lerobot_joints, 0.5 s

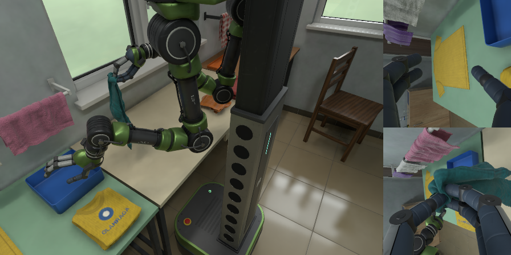R joints -40 4 134 41 -53 139, 421 186 568, 41 70 -59, 0 -64 -77, 0, tips 0 -9 144, 12 6 145, -12 5 146. L joints 58 -15 134 10 -96 2, 334 562 387, 57 69 -44, -14 -45 -88, 70, tips 0 44 146, 12 -44 147, -12 -43 147. Torso joints 658. Base. Camera -326 715 979, 46 -64 -62, -82 -57 -3
{"right_j1.pos": -39.6, "right_j2.pos": 4.1, "right_j3.pos": 134.1, "right_j4.pos": 41.0, "right_j5.pos": -53.2, "right_j6.pos": 138.8, "right_grip.pos": 0, "right_thumb_x.pos": 0.0, "right_thumb_y.pos": -8.6, "right_thumb_z.pos": 144.1, "right_index_x.pos": 11.5, "right_index_y.pos": 6.0, "right_index_z.pos": 145.5, "right_middle_x.pos": -11.5, "right_middle_y.pos": 5.0, "right_middle_z.pos": 145.7, "left_j1.pos": 58.3, "left_j2.pos": -15.2, "left_j3.pos": 134.4, "left_j4.pos": 9.9, "left_j5.pos": -95.8, "left_j6.pos": 1.6, "left_grip.pos": 56, "left_thumb_x.pos": 0.0, "left_thumb_y.pos": 44.1, "left_thumb_z.pos": 145.7, "left_index_x.pos": 11.5, "left_index_y.pos": -43.5, "left_index_z.pos": 146.8, "left_middle_x.pos": -11.5, "left_middle_y.pos": -43.3, "left_middle_z.pos": 146.6, "t1.pos": 657.5, "forward.pos": 0.0, "left.pos": 0.0, "turn_left.pos": 0.0}

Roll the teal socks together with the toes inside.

{"right_j1.pos": -36.4, "right_j2.pos": 1.3, "right_j3.pos": 135.4, "right_j4.pos": 44.8, "right_j5.pos": -54.4, "right_j6.pos": 136.0, "right_grip.pos": 0, "right_thumb_x.pos": 0.0, "right_thumb_y.pos": 14.7, "right_thumb_z.pos": 130.5, "right_index_x.pos": 11.5, "right_index_y.pos": -12.5, "right_index_z.pos": 136.1, "right_middle_x.pos": -11.5, "right_middle_y.pos": -14.7, "right_middle_z.pos": 135.4, "left_j1.pos": 58.3, "left_j2.pos": -15.2, "left_j3.pos": 134.4, "left_j4.pos": 9.9, "left_j5.pos": -95.8, "left_j6.pos": 1.6, "left_grip.pos": 56, "left_thumb_x.pos": 0.0, "left_thumb_y.pos": 43.9, "left_thumb_z.pos": 145.3, "left_index_x.pos": 11.5, "left_index_y.pos": -43.8, "left_index_z.pos": 146.7, "left_middle_x.pos": -11.5, "left_middle_y.pos": -43.7, "left_middle_z.pos": 146.6, "t1.pos": 657.5, "forward.pos": 0.0, "left.pos": 0.0, "turn_left.pos": 0.0}
